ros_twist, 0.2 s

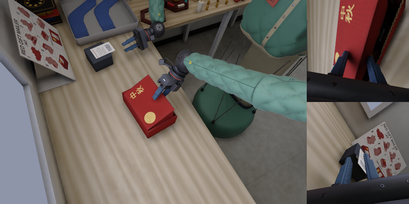R 741 -337 879, 99 10 -10, 13 -33 93, 27. L 743 27 905, 56 4 -83, -83 -5 -56, 43. Base. Camera 1031 411 1694, -28 -41 -87, -87 49 5

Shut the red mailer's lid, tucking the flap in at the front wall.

right_twist: {linear: {x: 0.030, y: -0.129, z: -0.035}, angular: {x: -0.65, y: -0.02, z: 0.08}}
right_gripper: {position: 0.027}
left_twist: {linear: {x: -0.014, y: -0.002, z: -0.023}, angular: {x: 0.00, y: 0.17, z: 0.00}}
left_gripper: {position: 0.055}
cmd_vel: {linear: {x: 0.000, y: 0.000}, angular: {z: 0.00}}
